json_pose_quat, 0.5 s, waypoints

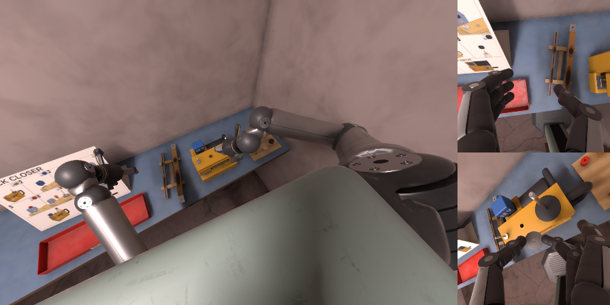R 460 -166 248, 48 16 -86, -33 -88 -35, 24, tips 0 -22 144, 23 78 145, 0 20 146, -23 78 145. L 525 262 253, 40 -4 -92, -9 -100 0, 68, tips 0 44 145, 23 -42 147, 0 -42 147, -23 -42 147. Base. Camera 117 -30 843, 48 -22 -85, -41 -91 0
{"right": {"position": [0.460, -0.166, 0.248], "rotation": [0.136, -0.942, 0.206, -0.226], "gripper": 0.024, "thumb": [0.000, -0.022, 0.144], "index": [0.023, 0.078, 0.145], "middle": [0.000, 0.020, 0.146], "ring": [-0.023, 0.078, 0.145]}, "left": {"position": [0.525, 0.262, 0.253], "rotation": [0.011, 0.978, -0.045, 0.205], "gripper": 0.068, "thumb": [0.000, 0.044, 0.145], "index": [0.023, -0.042, 0.147], "middle": [0.000, -0.042, 0.147], "ring": [-0.023, -0.042, 0.147]}, "base": [0.000, 0.000, 0.000]}

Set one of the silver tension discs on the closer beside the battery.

{"right": {"position": [0.503, -0.042, 0.233], "rotation": [-0.034, -0.964, 0.204, -0.168], "gripper": 0.010, "thumb": [0.000, -0.012, 0.141], "index": [0.023, 0.077, 0.145], "middle": [0.000, 0.005, 0.141]}, "left": {"position": [0.524, 0.265, 0.252], "rotation": [0.013, 0.978, -0.045, 0.205], "gripper": 0.069, "thumb": [0.000, 0.045, 0.145]}}
